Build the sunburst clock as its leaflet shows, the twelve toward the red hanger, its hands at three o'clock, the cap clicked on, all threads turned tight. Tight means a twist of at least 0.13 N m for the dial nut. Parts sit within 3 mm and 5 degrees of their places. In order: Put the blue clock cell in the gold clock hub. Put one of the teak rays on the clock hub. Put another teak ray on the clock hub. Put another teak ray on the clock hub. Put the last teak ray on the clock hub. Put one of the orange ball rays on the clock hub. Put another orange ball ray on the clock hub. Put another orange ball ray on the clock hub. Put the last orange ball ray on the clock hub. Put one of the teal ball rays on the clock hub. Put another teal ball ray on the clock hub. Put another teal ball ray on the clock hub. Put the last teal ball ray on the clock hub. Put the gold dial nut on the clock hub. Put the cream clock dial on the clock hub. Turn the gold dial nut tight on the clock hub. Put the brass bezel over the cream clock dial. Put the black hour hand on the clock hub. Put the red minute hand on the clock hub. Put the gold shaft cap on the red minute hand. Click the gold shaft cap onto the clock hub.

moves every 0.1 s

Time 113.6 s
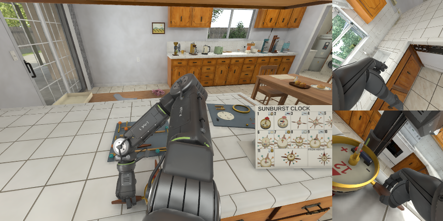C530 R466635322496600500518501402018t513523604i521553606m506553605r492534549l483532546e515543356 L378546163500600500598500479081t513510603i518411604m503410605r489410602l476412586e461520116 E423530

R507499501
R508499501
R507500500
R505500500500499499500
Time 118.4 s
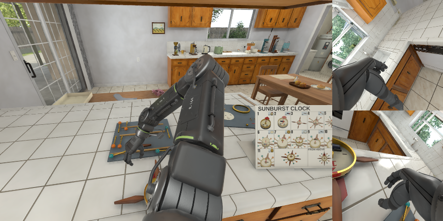C530 R463624357499600501426500433036t512515604i520564605m506564605r492534555l482533550e525528349 L378546163500600500598500479081t513510603i518411604m503410605r489410602l476412586e461520116 E423530

R496500544500538500500
R495500544500538500500
R495500544500539500500
R495499544500539500500
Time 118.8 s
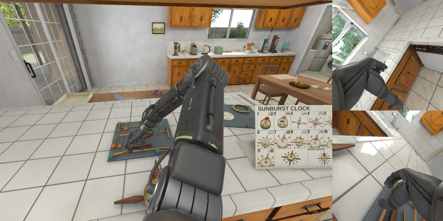C530 R461624372500600501404500470036t512515604i520564605m506564605r492534555l482533550e525529349 L378546163500600500598500479081t513510603i518411604m503410605r489410602l476412586e461520116 E423530

R495499544500538500500
R495499544501538500500
R495500544501538500500
R495500544501538501500
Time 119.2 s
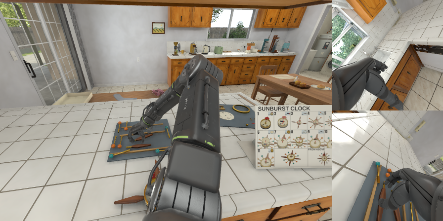C530 R459624389501600500402501519036t512515604i520564605m506564605r492534555l482533550e521528350 L378546163500600500598500479081t513510603i518411604m503410605r489410602l476412586e461520116 E423530

R495499544501539501500
R495499544500539501500
R494499543500538500500
R494500543500538500500
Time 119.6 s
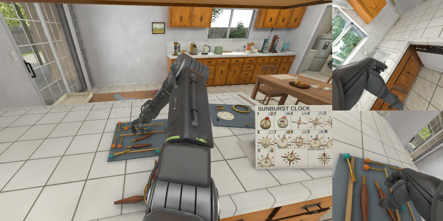C530 R458624404500600499419501559036t512515604i520564605m506564605r492534555l482533550e510527351 L378546163500600500598500479081t513510603i518411604m503410605r489410602l476412586e461520116 E423530

R494500541501537500500
R494500535501531501500
R495500527501524501500
R497500516501515500500
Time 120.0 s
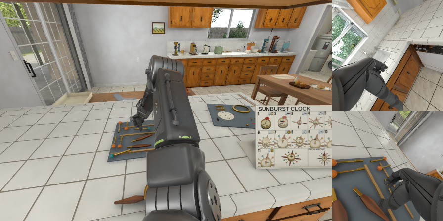C530 R456624416500600499446501584036t512515604i520564605m506564605r492534555l482533550e495527351 L378546163500600500598500479081t513510603i518411604m503410605r489410602l476412586e461520116 E423530

R499500507501508500500
hold
hold
hold
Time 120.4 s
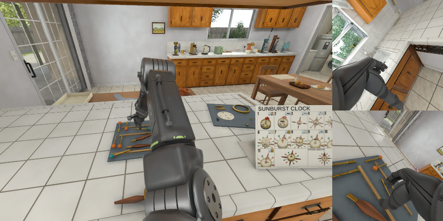C530 R455624418500600500452500588036t512515604i520564605m506564605r492534555l482533550e491528350 L378546163500600500598500479081t513510603i518411604m503410605r489410602l476412586e461520116 E423530

hold
hold
R505508491
R509517482500499500500
R512526477
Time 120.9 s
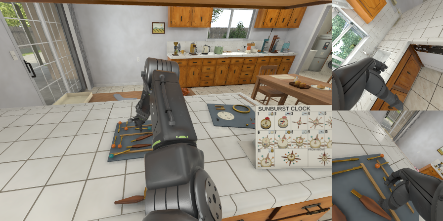C530 R457627415500600500451500587036t512515604i520564605m506564605r492534555l482533550e493528351 L378546163500600500598500479081t513510603i518411604m503410605r489410602l476412586e461520116 E423530

R511529478
R508529485500499500500
R504526491
R502518496
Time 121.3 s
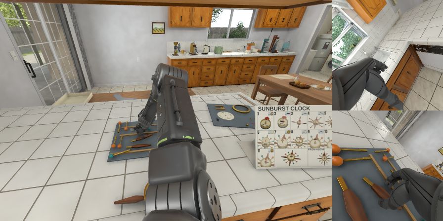C530 R459636411500600500451500587036t512515604i520564605m506564605r492534555l482533550e499534354 L378546163500600500598500479081t513510603i518411604m503410605r489410602l476412586e461520116 E423530

hold
hold
hold
hold
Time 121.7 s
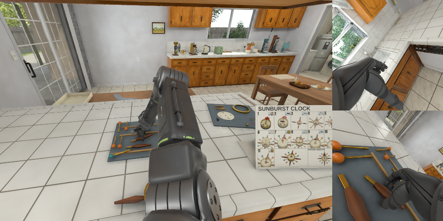C530 R459638411500600500451500587036t512515604i520564605m506564605r492534555l482533550e500536355 L378546163500600500598500479081t513510603i518411604m503410605r489410602l476412586e461520116 E423530

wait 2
Rt501505500i500496500m500496500
hold
Ri500496500m500496500
Rt500504500i500496500m500496500
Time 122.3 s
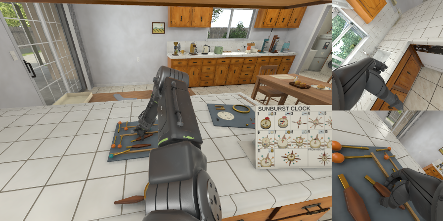C530 R459638411500600500451500587028t513519604i520561605m506560605r492534555l482533550e500536355 L378546163500600500598500479081t513510603i518411604m503410605r489410602l476412586e461520116 E423530

Rt500504500i500496500m500496500
Rm500496500
Rt500504500i500496500m500496500
Rt500504500i500496500m500496500
Rt500499500m500501500
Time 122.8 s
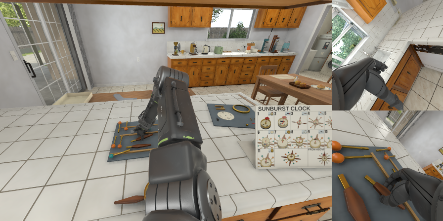C530 R459638411500600500450500587021t513523605i520556605m506556605r492534555l482533550e500536355 L378546163500600500598500479081t513510603i518411604m503410605r489410602l476412586e461520116 E423530

Rt500504499i499500500m499499500
Rt501511497i499497499m499496498r500500498l500501498
Rt502518494i499494498m499492497l501500498
Rt502518494i499492498m500492497r500500497
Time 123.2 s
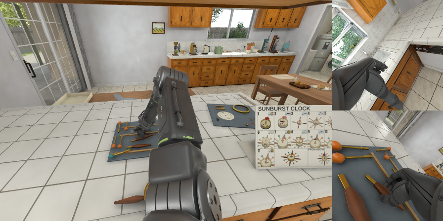C530 R459638411500600500450500587018t513525604i520556605m505555605r492534553l482533548e500536355 L378546163500600500598500479081t513510603i518411604m503410605r489410602l476412586e461520116 E423530

Ri499491498m500491497l501501498
Rt501516495r500500498l501500498
Ri499491497r500500498
Rr500500498l500500498
hold
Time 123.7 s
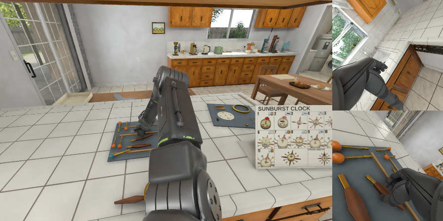C530 R459638411500600500450500587018t513525604i520555605m505555605r492534551l483533546e500536355 L378546163500600500598500479081t513510603i518411604m503410605r489410602l476412586e461520116 E423530

Rr500500498l501499500
hold
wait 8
R501490500
R501479500
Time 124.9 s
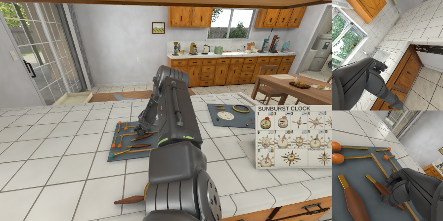C530 R459637411500600500450500587018t513525604i520555605m505555605r492533549l483532546e500535354 L378546163500600500598500479081t513510603i518411604m503410605r489410602l476412586e461520116 E423530

R501465499500498500500
R501455499500496500500
R501445499500488500500
R501441499500481500500
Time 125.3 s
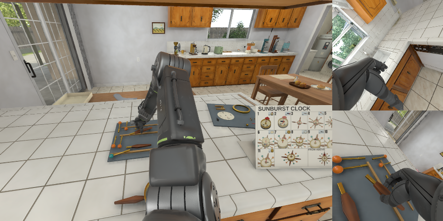C530 R459622411500600500444500583018t513525604i520555605m505555605r492533549l483532546e500525351 L378546163500600500598500479081t513510603i518411604m503410605r489410602l476412586e461520116 E423530

R502451499500475500500e522479489
R502468499500473500500
R502493500500477500500
R502510500500482500500
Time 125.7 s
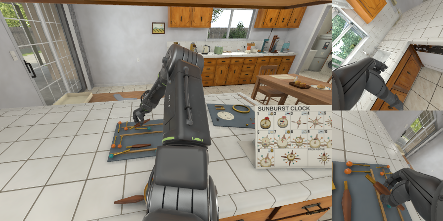C530 R459613411500600500423500564018t513525604i520555605m505555605r492533549l483532546e507521349 L378546163500600500598500479081t513510603i518411604m503410605r489410602l476412586e461520116 E423530

R501514500
R501509499500495500500
hold
hold
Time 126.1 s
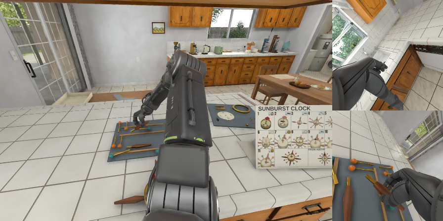C530 R459616411500600500419500559018t513525604i520555605m505555605r492533549l483532546e510525350 L378546163500600500598500479081t513510603i518411604m503410605r489410602l476412586e461520116 E423530

hold
hold
hold
hold
B503504494
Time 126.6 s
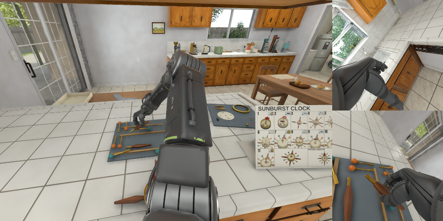C530 R459616411500600500419500559018t513525604i520555605m505555605r492533549l483532546e510525350 L378546163500600500598500479081t513510603i518411604m503410605r489410602l476412586e461520116 E423530

B508510484
B514517473
B519524462
B525531452
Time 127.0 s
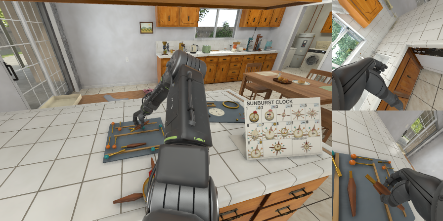C530 R459616410500600500419500559018t513525604i520555605m505555605r492533549l483532546e508525351 L378545162500600500598500479081t513510603i518411604m503410605r489410602l476412586e464520116 E423530

B530536443
R499499499 B534540436
B537543430
B539545425
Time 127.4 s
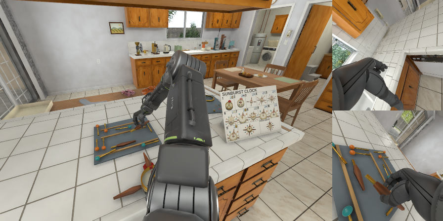C530 R459616411500600500419500559018t513525604i520555605m505555605r492533549l483532546e508525353 L378546163500600500598500479081t513510603i518411604m503410605r489410602l476412586e466520117 E423530

B541547422
B542548422
B541547423
B539546425
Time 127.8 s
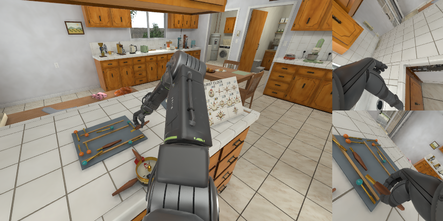C530 R459616411500600500419500559018t513525604i520555605m505555605r492533549l483532546e509525353 L378546163500600500598500479081t513510603i518411604m503410605r489410602l476412586e467520118 E423530

B537544429
B534540435
B531535442
B526530451
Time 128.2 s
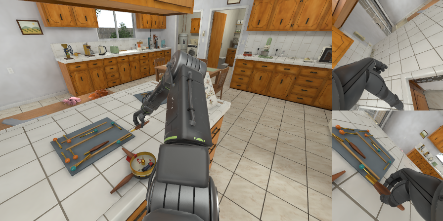C530 R459616411500600501419500559018t513525604i520555605m505555605r492533549l483532546e510525353 L378546163501600500598500479081t513510603i518411604m503410605r489410602l476412586e465520117 E423530

B520525460
B514518471
B509511482
hold
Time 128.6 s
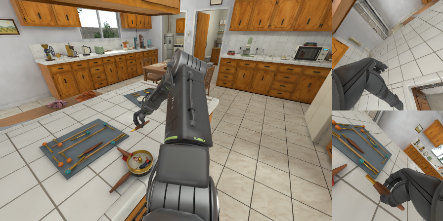C530 R460616411500600501419500559018t513525604i520555605m505555605r492533549l483532546e511525351 L379546163500600500598500479081t513510603i518411604m503410605r489410602l476412586e462520117 E423530

hold
R504501500 B500500500
R512503493500499500500
R522506484500498500500
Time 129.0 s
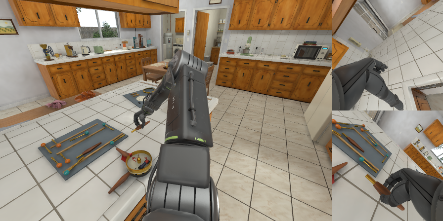C530 R461617409500600500419500559018t513525604i520555605m505555605r492533549l483532546e511525350 L378546163500600500598500479081t513510603i518411604m503410605r489410602l476412586e461520116 E423530

R537510473500497500500
R550513466499496500500
R557516461499496501500
R557520460498496501500
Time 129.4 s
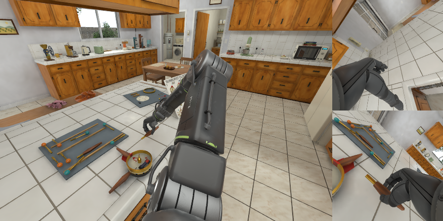C530 R476621400499600501417499555018t513525604i520555605m505555605r492533549l483532546e526525347 L378546163500600500598500479081t513510603i518411604m503410605r489410602l476412586e461520116 E423530

R544527464
R528533471498498500500
R513534480499498499500
R503531487
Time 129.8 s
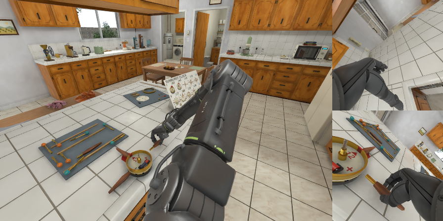C530 R485631391499600499415499553018t513525604i520555605m505555605r492533549l483532546e539531344 L378546163500600500598500479081t513510603i518411604m503410605r489410602l476412586e461520116 E423530

R500521493
hold
hold
hold
hold
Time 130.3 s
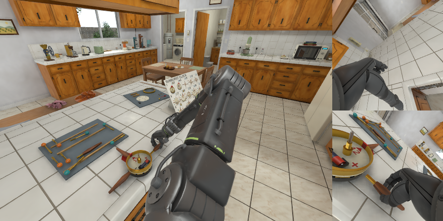C530 R485635390499600499415500553018t513525604i520555605m505555605r492533549l483532546e539535346 L378546163500600500598500479081t513510603i518411604m503410605r489410602l476412586e461520116 E423530

hold
hold
R497499498501500500500
R494498498502499499500
R494498498
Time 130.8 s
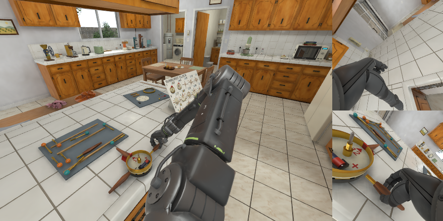C530 R484635390500600500415500552018t513525604i520555605m505555605r492533549l483532546e539535346 L378546163500600500598500479081t513510603i518411604m503410605r489410602l476412586e461520116 E423530

hold
R499499498500500500500
hold
hold
hold
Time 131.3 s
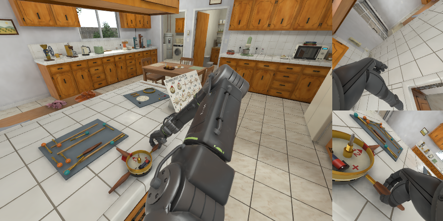C530 R483635389500600500415500552018t513525604i520555605m505555605r492533549l483532546e538534346 L378546163500600500598500479081t513510603i518411604m503410605r489410602l476412586e461520116 E423530

hold
R499499499
R498499497
R498499496
R498499496
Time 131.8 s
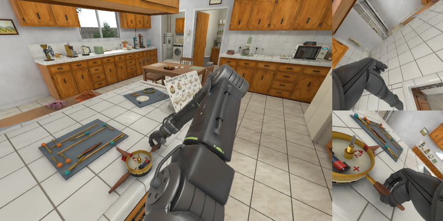C530 R483635389500600500415500552018t513525604i520555605m505555605r492533549l483532546e538534346 L378546163500600500598500479081t513510603i518411604m503410605r489410602l476412586e461520116 E423530

R499499497
hold
hold
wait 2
R500499498
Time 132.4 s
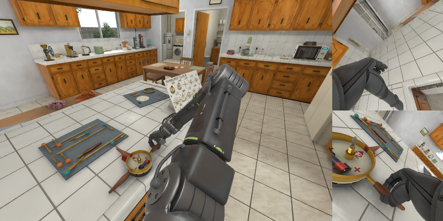C530 R482635388500600500415500552018t513525604i520555605m505555605r492533549l483532546e538534346 L378546163500600500598500479081t513510603i518411604m503410605r489410602l476412586e461520116 E423530

R498499496
R497499494
R497499494
R497499494
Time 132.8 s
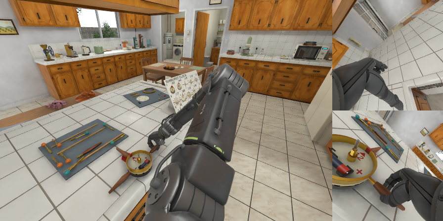C530 R481635387500600500415500552018t513525604i520555605m505555605r492533549l483532546e538534346 L378546163500600500598500479081t513510603i518411604m503410605r489410602l476412586e461520116 E423530

R497499494
R497499494
R497499493
R497499494
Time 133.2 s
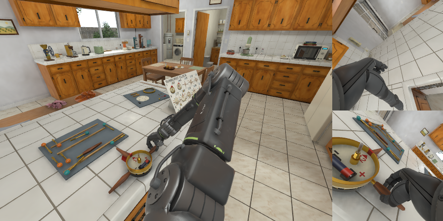C530 R480635385500600500415500552018t513525604i520555605m505555605r492533549l483532546e538533346 L378546163500600500598500479081t513510603i518411604m503410605r489410602l476412586e461520116 E423530

R497499494
R497500494500499501500
R497500494
R498500495
